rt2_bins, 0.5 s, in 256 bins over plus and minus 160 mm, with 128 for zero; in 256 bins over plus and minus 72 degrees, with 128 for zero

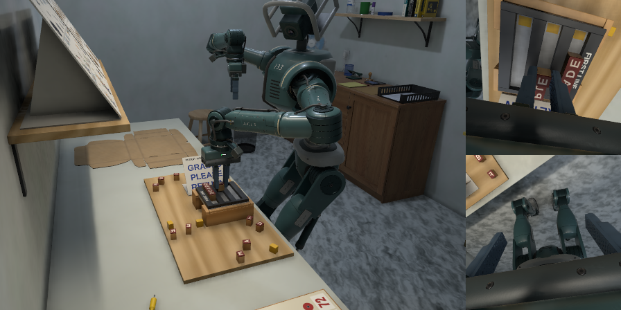R 272 -50 290, 0 0 -100, 0 -100 0, 110. L 343 372 103, 0 0 -100, 95 30 0, 19. Base. Camera 386 1398 628, -7 -92 -39, -100 7 1

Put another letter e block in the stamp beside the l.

0 128 128 128 128 128 128 0 128 126 119 128 128 128 234 128 128 128
